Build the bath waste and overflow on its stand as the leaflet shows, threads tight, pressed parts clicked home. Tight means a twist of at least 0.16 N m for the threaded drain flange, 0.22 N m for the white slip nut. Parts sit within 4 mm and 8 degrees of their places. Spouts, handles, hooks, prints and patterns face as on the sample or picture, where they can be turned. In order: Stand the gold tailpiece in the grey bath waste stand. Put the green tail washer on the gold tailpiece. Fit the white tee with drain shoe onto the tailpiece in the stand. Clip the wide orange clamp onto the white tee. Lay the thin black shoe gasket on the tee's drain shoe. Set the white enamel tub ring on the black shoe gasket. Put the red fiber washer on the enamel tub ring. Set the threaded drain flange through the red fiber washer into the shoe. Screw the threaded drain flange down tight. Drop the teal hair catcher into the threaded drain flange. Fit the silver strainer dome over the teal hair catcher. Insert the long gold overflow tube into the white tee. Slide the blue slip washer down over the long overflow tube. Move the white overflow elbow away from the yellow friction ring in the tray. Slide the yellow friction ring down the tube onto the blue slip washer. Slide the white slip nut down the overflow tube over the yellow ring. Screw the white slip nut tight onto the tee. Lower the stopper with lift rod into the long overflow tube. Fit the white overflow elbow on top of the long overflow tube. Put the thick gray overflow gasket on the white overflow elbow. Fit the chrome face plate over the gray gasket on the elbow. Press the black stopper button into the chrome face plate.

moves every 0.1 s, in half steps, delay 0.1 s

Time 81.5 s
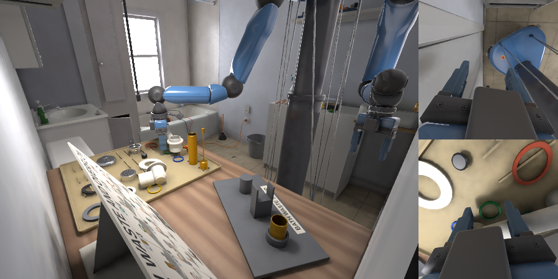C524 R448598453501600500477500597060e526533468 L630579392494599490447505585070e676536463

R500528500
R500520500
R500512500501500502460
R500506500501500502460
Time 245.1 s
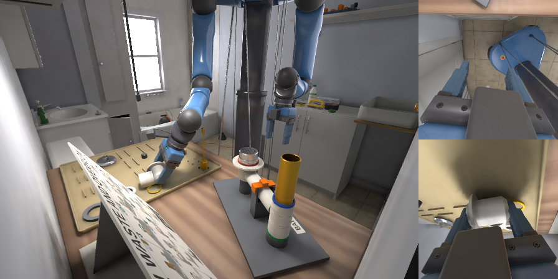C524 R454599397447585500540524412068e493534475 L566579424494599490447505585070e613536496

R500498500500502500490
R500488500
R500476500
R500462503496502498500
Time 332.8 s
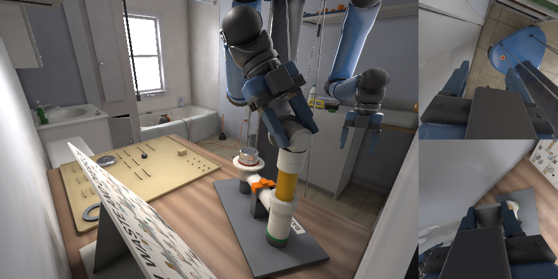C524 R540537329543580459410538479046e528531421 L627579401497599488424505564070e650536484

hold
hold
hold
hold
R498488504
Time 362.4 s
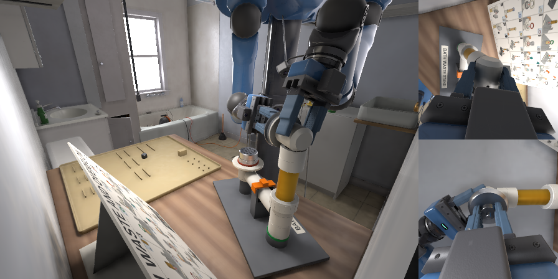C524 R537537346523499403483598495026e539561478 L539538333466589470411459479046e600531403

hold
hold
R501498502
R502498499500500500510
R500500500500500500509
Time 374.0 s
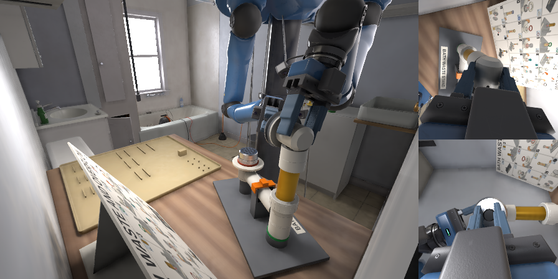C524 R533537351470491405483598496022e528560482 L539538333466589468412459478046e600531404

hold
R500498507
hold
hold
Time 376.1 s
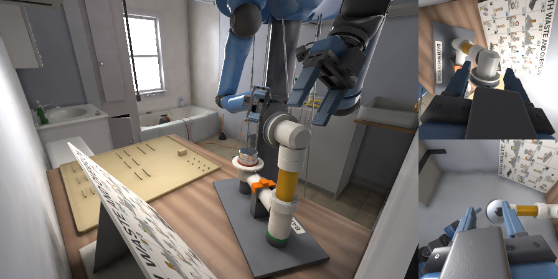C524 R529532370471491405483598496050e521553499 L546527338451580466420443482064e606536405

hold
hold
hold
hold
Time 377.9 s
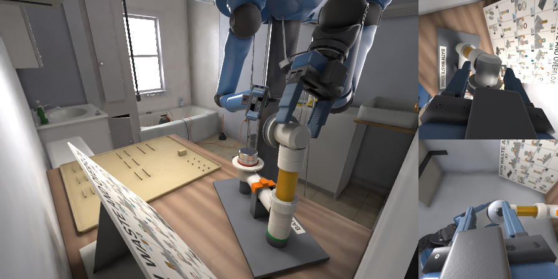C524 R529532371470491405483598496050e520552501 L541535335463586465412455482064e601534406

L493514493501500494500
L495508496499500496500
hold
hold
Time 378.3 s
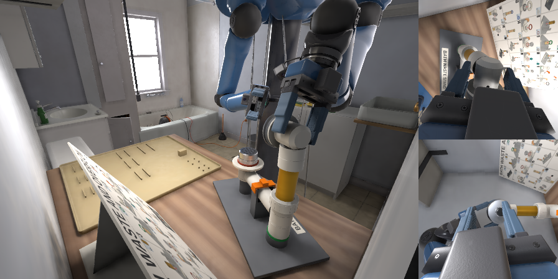C524 R529532371470491405483598496050e520552501 L539538334468588465411459481064e600532405

L503498500500500500460
L501500502500500500460
L500500500500500500460
hold
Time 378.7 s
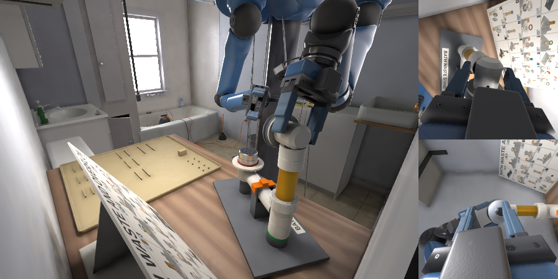C524 R529532371470491405483598496050e520552501 L539538334468588465411459481063e599532405

L500498500500500500460
L500498500500500500490
L500498500501498502490
L502500499504494502490
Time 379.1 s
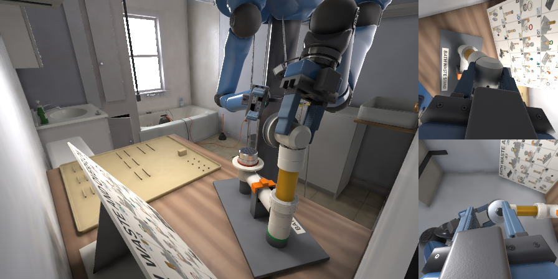C524 R529532371470491405483598496050e520552501 L539538334468588465411460481046e599532405

L500500497504488502500
L499498496507482503500
L499498496510480503500
L500498497508482504500
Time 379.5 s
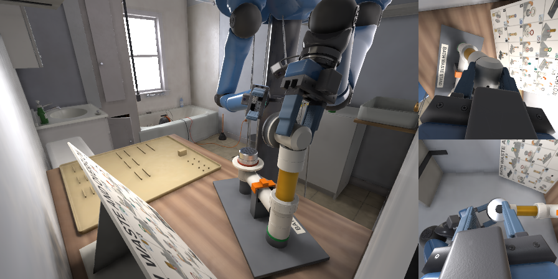C524 R529532371470491405483598496050e520552501 L539538333470589466414459469046e599531405

L500498497504486502500
L500498500497492500500
L500498503490498497500
L498498504488500494500
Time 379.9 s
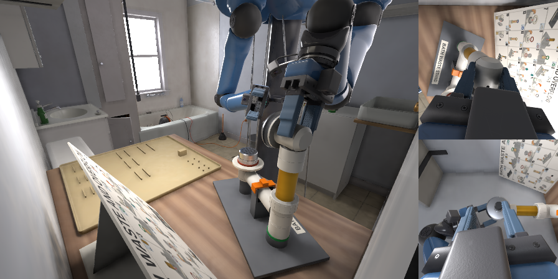C524 R529532371470491405483598496050e520552501 L539538333472589464417459462046e598530404

L498500501491502494500
L499500498493508497500
L500500497494514499500
L503500498496520501500
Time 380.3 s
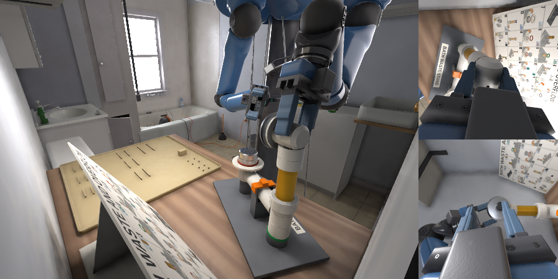C524 R529531371470491405483598496050e520552501 L538538334473588462415460466046e597531406

L503500498496524501500
L502500496494522499500
L502500496497518500500
L503500493501510502500
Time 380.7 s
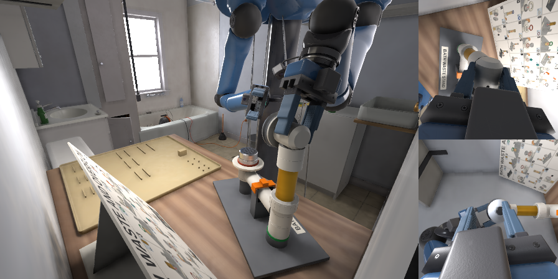C524 R529531371470491405483598496050e520552501 L539538334467588466411459480046e599532405

L503500493506504501500
L503500493506500501500
L502500496506500501500
L500500497506500501500
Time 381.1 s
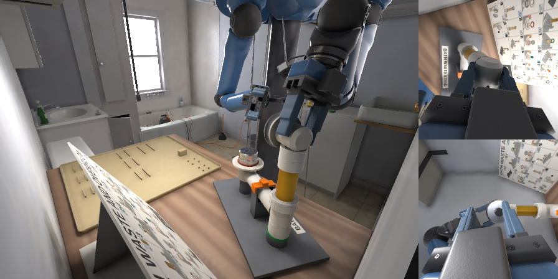C524 R529532371470491405483598496050e520552501 L539538333466589471411459481046e600530403

L500500497506500501518
hold
L500500500501500502500
hold
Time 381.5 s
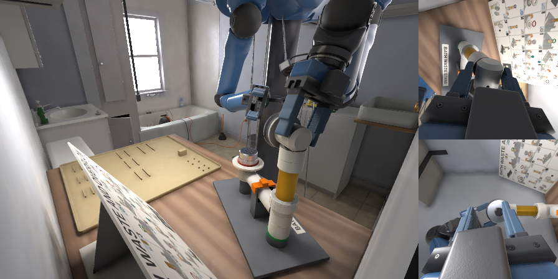C524 R529532371470491405483598496050e520552501 L539538332465590474411459480062e600529401

hold
hold
L501496502
L506486505499500506500
L514472510496500512500
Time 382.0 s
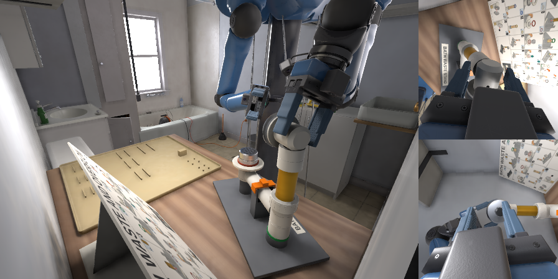C524 R529532371470491405483598496050e520552501 L539538333464590474411458480064e600529401

L523460515496500518500
L528456519495500521500
L527460518495500521500
L521470512497500517500
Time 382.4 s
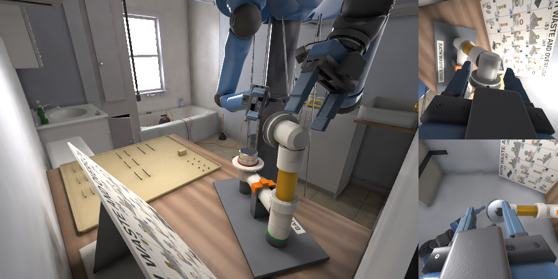C524 R529532371470491405483598496050e520552501 L545529336452583471418446481064e605534402

L512484506
hold
hold
hold
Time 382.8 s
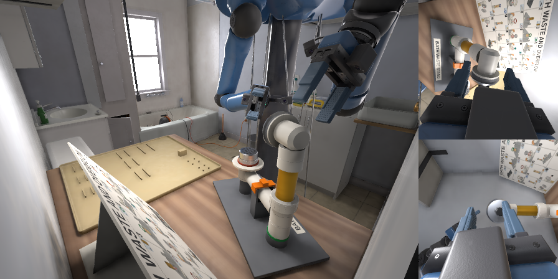C524 R529532371470491405483598496050e520552501 L547526337448580470421441482064e608536403

hold
hold
hold
hold
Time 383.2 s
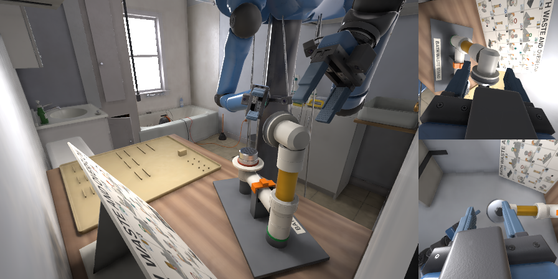C524 R529532371470491405483598496050e520552501 L547526337448580470421441482064e608536403

hold
hold
hold
hold
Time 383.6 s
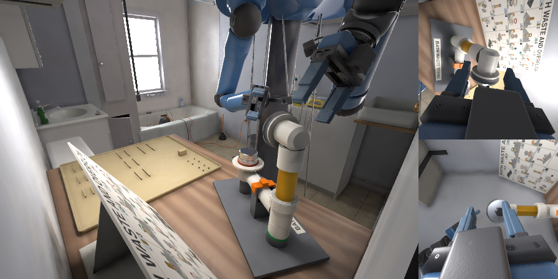C524 R529532371470491405483598496050e520552501 L547526337448580470421441482064e608536403

hold
hold
hold
hold
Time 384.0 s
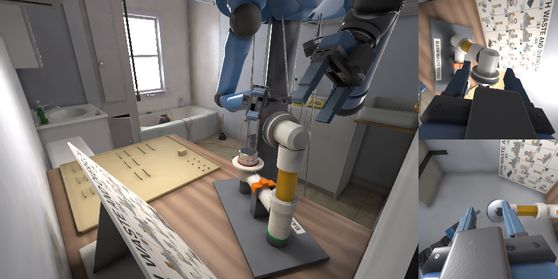C524 R529532371470491405483598496050e520552501 L547526337448580470421441482064e608536403

done
